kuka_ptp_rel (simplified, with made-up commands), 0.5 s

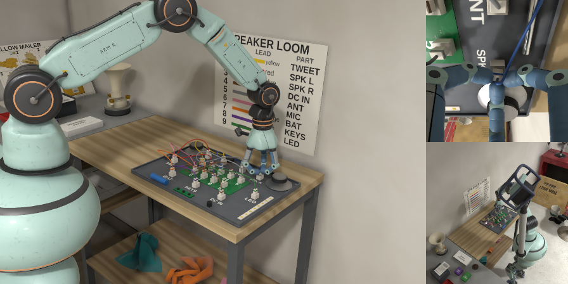R joints 26 51 81 0 41 4, 520 -273 29, 0 -5 -100, 87 -50 3, 5, tips 0 -13 134, 9 10 134, -5 3 129. Torso joints 306. Base. Camera -412 -900 603, 69 61 -39, 67 -74 2

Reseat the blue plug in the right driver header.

PTP_REL {A1 -0.55, A2 -0.01, A3 0.56, A4 -2.30, A5 -1.12, A6 2.26}
GRIP(0.0)
SET_thumb({thumb_x 0.0, thumb_y 1.0, thumb_z -1.1})
SET_index({index_x -0.9, index_y -1.0, index_z -1.1})
SET_middle({middle_x 1.0, middle_y -1.0, middle_z -1.1})
